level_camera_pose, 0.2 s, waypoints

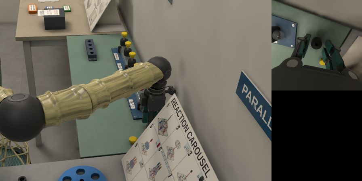R 111 841 989, -1 100 0, 21 1 -98, 48. Camera 881, 4 58 82, 100 -7 0
R528710497499600500521501402048

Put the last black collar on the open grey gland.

R528714497500600500521501402048
